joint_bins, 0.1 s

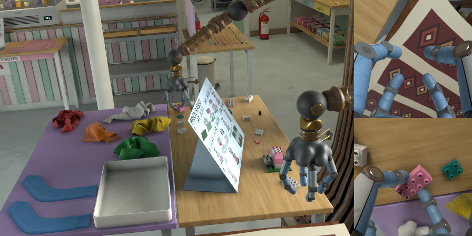R joints 37 66 -107 51 81 -62 -13, 787 -373 34, 0 0 -100, 85 53 0, 26, tips 0 -23 178, 137 0 165, 0 22 178, -138 0 164. L joints 102 65 -100 96 63 -83 -10, 449 692 159, 0 0 -100, -99 15 0, 60, tips 0 40 179, 40 0 179, 0 -40 179, -40 0 179. Torso joints 530. Base. Camera 858 1739 909, -2 -91 -41, -99 6 -8

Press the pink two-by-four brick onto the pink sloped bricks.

137 132 123 151 122 127 147 15 128 128 128 126 128 128 128 128 128 130 128 130 128 128 128 128 128 128 128 79 128 128 128 128 128 128 128 128 128 128 128 128 128 128 128 128
